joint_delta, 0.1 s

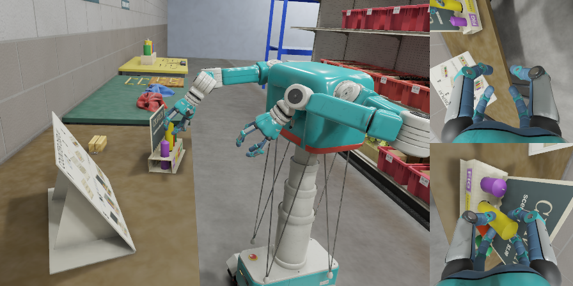R joints 85 22 -65 79 48 -89 123, 601 -35 142, 57 -8 -82, 48 -77 42, 30, tips 0 -21 122, 22 0 122, 0 22 122, -21 0 123. L joints 35 85 -21 133 -99 61 -112, 432 283 181, 51 -37 -78, -86 -27 -44, 44, tips 0 29 123, 28 0 123, 0 -28 123, -29 0 123. Torso joints 388. Base. Camera 830 1112 523, -32 -88 -35, -95 32 5

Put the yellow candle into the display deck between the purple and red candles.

R493497493496487508502486t500513493i479500490m500479490r521500489 L500500500500500500500499t500499499i500500500m500500500r500500499 B500500500
